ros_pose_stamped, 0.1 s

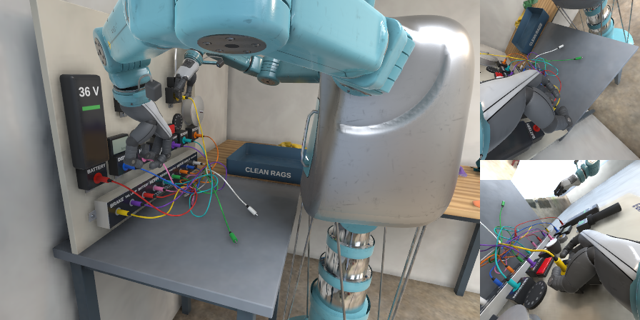R 586 -122 332, 22 0 -97, -1 100 -1, 13, tips 18 27 107, 17 67 108, 7 44 68. L 438 313 240, 18 28 -94, 13 94 31, 13, tips 18 -28 106, 18 -66 108, 6 -44 74. Base. Camera 119 744 429, 27 -92 -30, -96 -29 4
right_pose: {position: {x: 0.5857, y: -0.1221, z: 0.3320}, orientation: {x: -0.007, y: 0.994, z: -0.002, w: 0.112}}
right_gripper: {position: 0.0131}
right_thumb: {thumb_x: 0.0176, thumb_y: 0.0275, thumb_z: 0.1065}
right_index: {index_x: 0.0172, index_y: 0.0669, index_z: 0.1077}
right_middle: {middle_x: 0.0067, middle_y: 0.0441, middle_z: 0.0685}
left_pose: {position: {x: 0.4383, y: 0.3129, z: 0.2403}, orientation: {x: 0.081, y: 0.982, z: 0.151, w: 0.082}}
left_gripper: {position: 0.0125}
left_thumb: {thumb_x: 0.0176, thumb_y: -0.0275, thumb_z: 0.1065}
left_index: {index_x: 0.0176, index_y: -0.0664, index_z: 0.1077}
left_middle: {middle_x: 0.0064, middle_y: -0.0437, middle_z: 0.0744}
base: {forward: 0.0000, left: 0.0000, turn_left: 0.000}

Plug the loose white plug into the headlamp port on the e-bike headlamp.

right_pose: {position: {x: 0.5801, y: -0.1227, z: 0.3400}, orientation: {x: -0.007, y: 0.994, z: -0.002, w: 0.112}}
right_gripper: {position: 0.0127}
right_thumb: {thumb_x: 0.0174, thumb_y: 0.0278, thumb_z: 0.1063}
right_index: {index_x: 0.0172, index_y: 0.0659, index_z: 0.1077}
right_middle: {middle_x: 0.0067, middle_y: 0.0441, middle_z: 0.0731}
left_pose: {position: {x: 0.4367, y: 0.3050, z: 0.2382}, orientation: {x: 0.046, y: 0.985, z: 0.148, w: 0.077}}
left_gripper: {position: 0.0123}
left_thumb: {thumb_x: 0.0176, thumb_y: -0.0279, thumb_z: 0.1063}
left_index: {index_x: 0.0177, index_y: -0.0666, index_z: 0.1075}
left_middle: {middle_x: 0.0064, middle_y: -0.0438, middle_z: 0.0745}
base: {forward: -0.0001, left: 0.0000, turn_left: 0.000}
